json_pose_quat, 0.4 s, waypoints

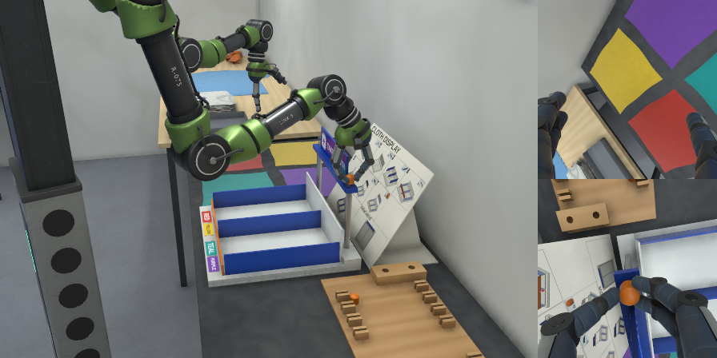R 574 -221 248, -1 0 -100, -92 40 1, 11, tips 0 -15 144, 12 13 146, -12 14 146. L 714 438 294, 48 15 -87, -82 -27 -50, 126, tips 0 75 145, 12 -74 147, -12 -74 147. Base. Camera -207 -1196 795, 44 80 -41, 87 -49 -2
{"right": {"position": [0.574, -0.221, 0.248], "rotation": [0.002, 0.547, -0.837, -0.002], "gripper": 0.011, "thumb": [0.000, -0.015, 0.144], "index": [0.012, 0.013, 0.146], "middle": [-0.012, 0.014, 0.146]}, "left": {"position": [0.714, 0.438, 0.294], "rotation": [0.209, -0.782, 0.567, -0.152], "gripper": 0.126, "thumb": [0.000, 0.075, 0.145], "index": [0.012, -0.074, 0.147], "middle": [-0.012, -0.074, 0.147]}, "base": [0.000, 0.000, 0.000]}

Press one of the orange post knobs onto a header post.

{"right": {"position": [0.574, -0.221, 0.242], "gripper": 0.000, "thumb": [0.000, 0.006, 0.135], "index": [0.012, -0.006, 0.137], "middle": [-0.012, -0.003, 0.139]}}
